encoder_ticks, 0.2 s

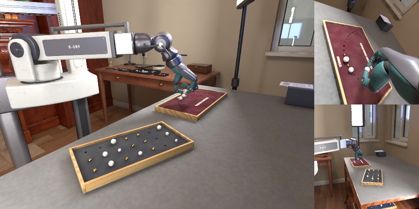R joints -46 92 46 7 -62 -12, 448 466 49, -8 -7 -99, 55 83 -10, 0, tips 18 34 104, 19 60 104, 7 33 76, -8 29 70, -17 31 62. Torso joints 601. Camera 998 -50 282, -77 53 -34, 57 82 -2
1524,3095,46,2132,1348,1917,0,18,34,104,19,60,104,7,33,76,-8,29,70,-17,31,62,601

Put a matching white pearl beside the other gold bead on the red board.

1462,3094,59,2096,1356,1987,0,18,34,102,19,57,102,7,33,76,-8,29,68,-17,31,63,601
